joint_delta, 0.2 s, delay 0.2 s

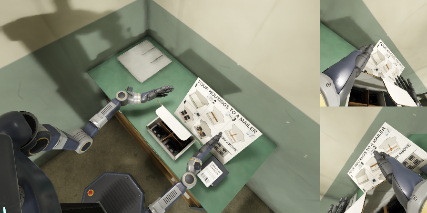R joints 17 16 -16 73 91 -24 4, 645 -126 1026, 52 86 -2, 85 -52 -6, 29, tips 55 104 75, 27 143 97, 4 153 102, -17 145 98, -40 123 86. L joints 13 21 -2 67 88 -49 -1, 628 119 1022, 26 -96 -7, -96 -26 2, 28, tips 56 -104 74, 27 -143 97, 5 -150 106, -17 -145 98, -39 -120 88. Torso joints 685. Base. Camera 275 -213 1906, 32 33 -89, 75 -66 2

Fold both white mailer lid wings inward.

R480488520492601493385500l500500500 L487485510500544504441499t500500500i500500500m500497496r500500500l499498496 B500500500
